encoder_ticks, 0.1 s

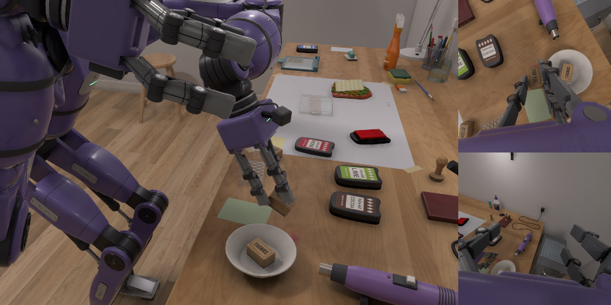R joints 46 64 56 122 -105 90 8, 558 -423 415, 92 21 -32, 22 -98 -1, 128. L joints 124 24 -78 94 -118 84 85, 589 -226 108, 45 -11 -89, -24 -97 0, 29. Torso joints 297. Camera 640 -799 533, -21 83 -52, 97 25 0
2577,2776,2690,3438,848,3077,2135,128,3463,2322,1155,3114,710,3007,3010,29,297

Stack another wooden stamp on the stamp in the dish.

2577,2776,2690,3438,848,3077,2135,128,3461,2316,1132,3161,627,2968,3010,1,297
